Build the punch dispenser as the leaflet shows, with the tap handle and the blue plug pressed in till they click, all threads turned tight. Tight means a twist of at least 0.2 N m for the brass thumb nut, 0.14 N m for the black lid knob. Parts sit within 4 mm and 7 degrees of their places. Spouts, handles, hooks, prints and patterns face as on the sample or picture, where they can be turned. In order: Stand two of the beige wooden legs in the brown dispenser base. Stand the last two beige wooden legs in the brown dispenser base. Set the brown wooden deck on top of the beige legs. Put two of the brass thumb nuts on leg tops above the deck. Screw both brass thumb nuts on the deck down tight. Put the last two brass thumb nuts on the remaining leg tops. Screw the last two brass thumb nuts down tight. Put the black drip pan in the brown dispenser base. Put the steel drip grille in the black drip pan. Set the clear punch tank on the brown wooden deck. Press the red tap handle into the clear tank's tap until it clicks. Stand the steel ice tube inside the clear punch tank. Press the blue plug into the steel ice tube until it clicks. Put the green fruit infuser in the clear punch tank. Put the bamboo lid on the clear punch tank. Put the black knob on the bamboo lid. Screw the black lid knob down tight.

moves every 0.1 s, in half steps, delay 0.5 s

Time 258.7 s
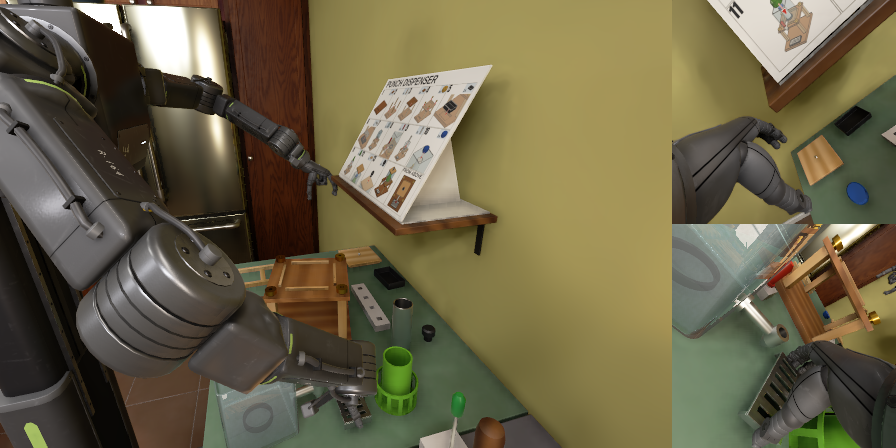C520 R504630366522597507469500595081t512490603i517591603m504591604r489589601l477585587e465534307 L487569503507600503407507465070t513502605i520420605m505420605r492467556l482467550e398493518

R500500498
R500482498
R500456498
R498424498
R498398498t500511502m500496500l500501500e521424453
R496382499t500492498i500504499m499500500r500501500l500502499e520412451
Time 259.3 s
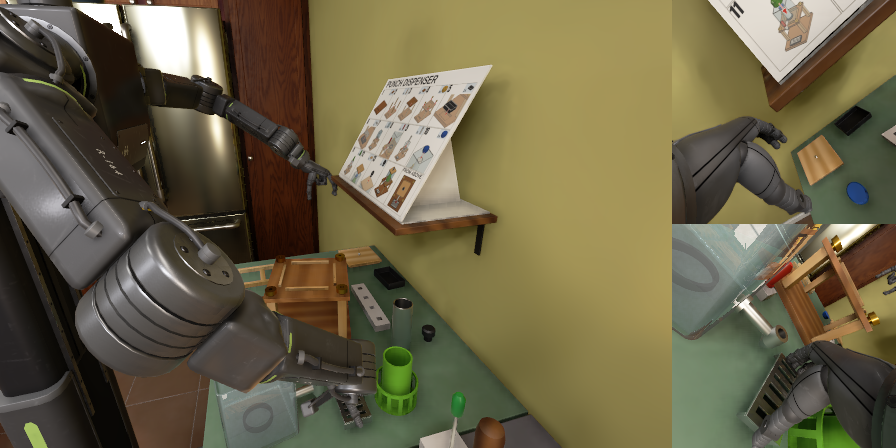C520 R504630366522597507469500595081t512489603i517590604m504589605r489587602l477584588e465534307 L487569503507600502407507465070t513502605i520420605m505420605r492467556l482467550e398493518

R498378500m500501500e515414454
R496410499
hold
R498482500
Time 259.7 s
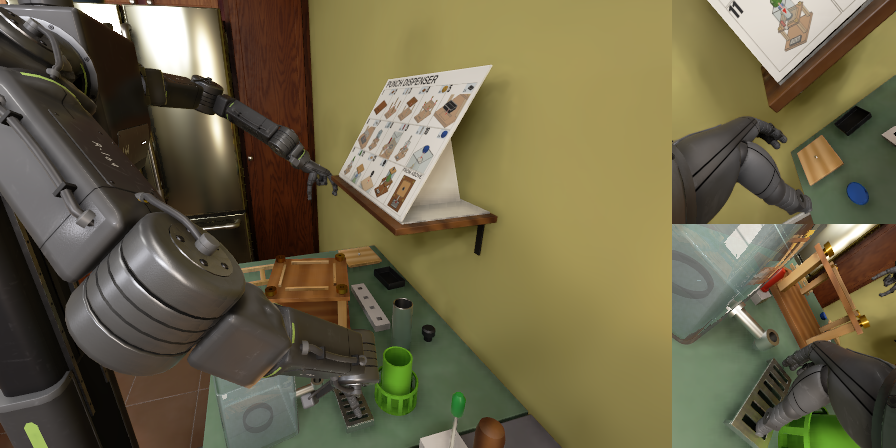C520 R504624366522597507470500595071t513501606i517582606m504586605r490585603l477583588e467530304 L487569503507600502407507465070t513502605i520420605m505420605r492467556l482467550e398493518

Rt500499500
hold
hold
hold
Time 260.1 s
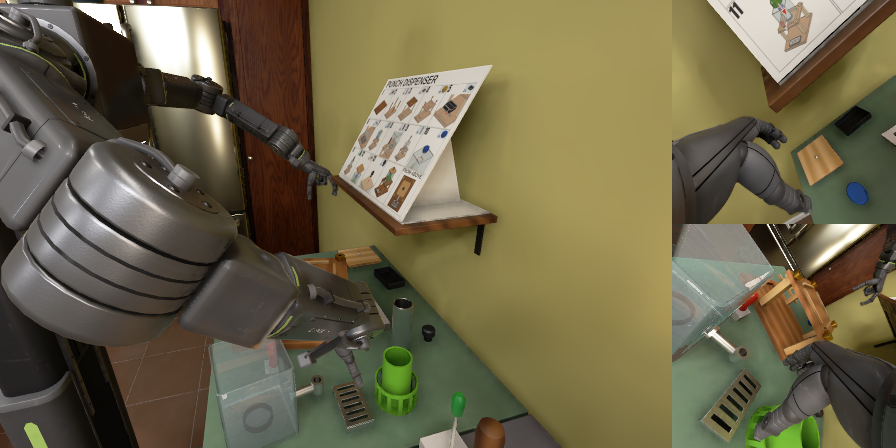C520 R504606366522597507470500595079t513494605i517586605m503586605r489586603l477584588e469516296 L487569503507600503407507465070t513502605i520420605m505420605r492467556l482467550e398493518

hold
hold
R493478507500500502500t500496498i500504498m500505499r500505499l500505497
R487454516499500504500t500489495i500510495m500510496r500511496l500510494
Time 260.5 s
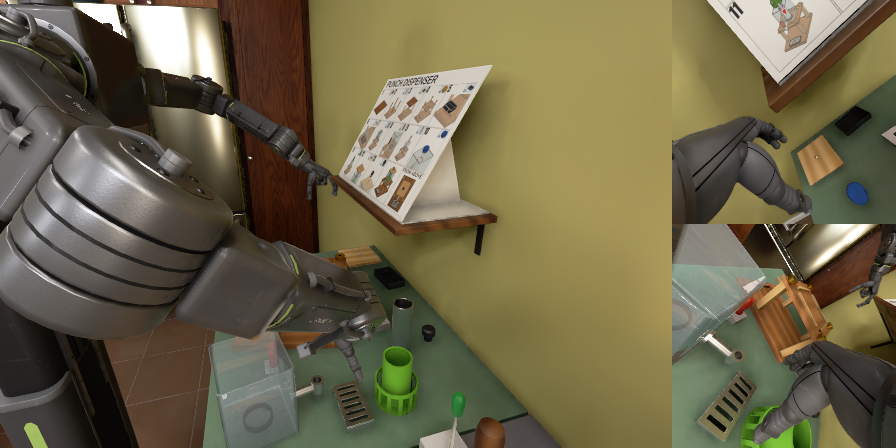C520 R504604366522597507469500595081t513492604i517586605m504586605r489586603l477584588e469515295 L487569503507600503407507465070t513502605i520420605m505420605r492467556l482467550e398493518

R480424529497500506500t500489495i500511495m500511496r500511495
R477402536497500507500i500511494l500506496
R473386544496500509500l500503497
R471380545498502512500m500501499l499503498e516442499
R471380545498502512500e516448503
R471380545498502512500t500500499l499503498e515450505
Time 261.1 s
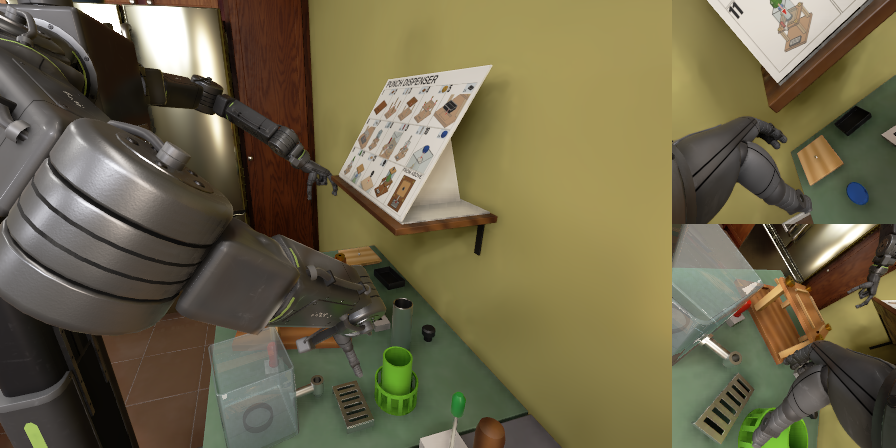C520 R503601367521598507469500595081t513488602i517588605m503590604r489591602l477587586e469513294 L487569503507600503407507465070t513502605i520420605m505420605r492467556l482467550e398493518

R471380545496500511500
R471380545496500511500
R471378547496500511500
R471378547498500512500
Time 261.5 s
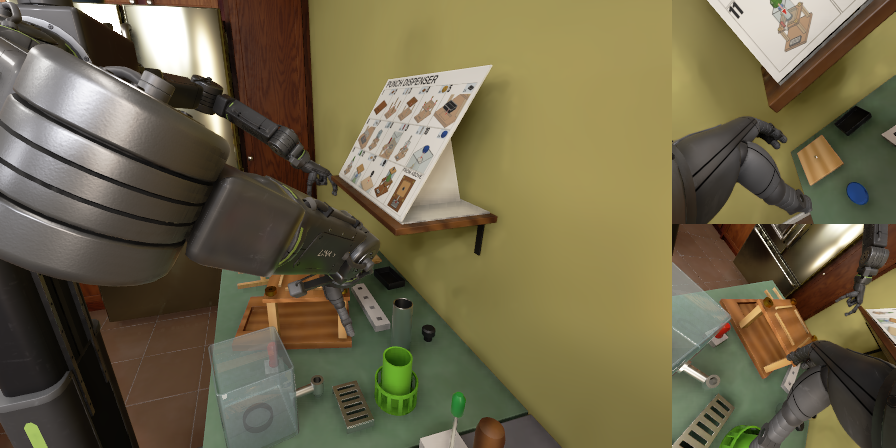C520 R499583374516599505470500595081t513481600i517595601m503598601r489598598l477593582e471505293 L487569503507600503407507465070t513502605i520420605m505420605r492467556l482467550e398493518

R471380545498500512500
R471384543498500512500e523454531 Le504502499
R475402536498500510500e519454528
R480422529499500508500e517464528
